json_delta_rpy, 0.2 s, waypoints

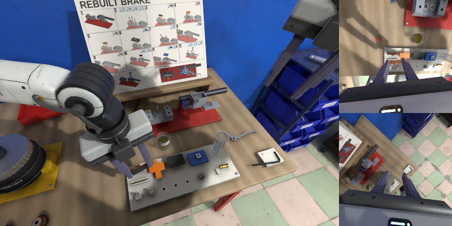R 432 -256 258, 18 -2 -98, -63 -77 -10, 50. L 321 81 79, -1 -13 -99, 47 -88 11, 45. Base. Head 0 48. Camera 149 0 481, 67 0 -74, 0 -100 0

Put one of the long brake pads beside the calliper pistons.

{"right": {"position": {"x": -10.0, "y": 56.9, "z": -17.1}, "rotation": {"roll": 9.0, "pitch": -1.0, "yaw": 6.4}}, "left": {"position": {"x": 18.6, "y": -3.9, "z": 13.5}, "rotation": {"roll": -9.3, "pitch": 7.1, "yaw": 13.0}, "grip": 0.27}, "head": {"pan": -0.1, "tilt": 0.0}}
